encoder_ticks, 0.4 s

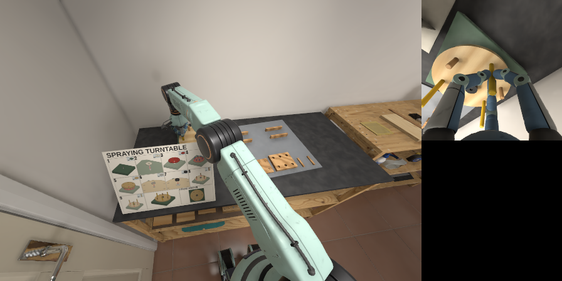R joints -24 59 33 -4 80 11, 625 280 130, 2 -1 -100, 97 23 1, 6, tips 0 -10 146, 9 6 146, -10 6 146. Torso joints 274. Base. Camera 51 199 692, 66 -10 -74, -14 -99 0
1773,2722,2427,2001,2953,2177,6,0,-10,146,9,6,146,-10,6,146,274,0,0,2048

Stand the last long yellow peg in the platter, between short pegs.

1773,2724,2434,2001,2944,2177,0,0,4,138,-9,-5,133,10,-3,133,274,0,0,2048
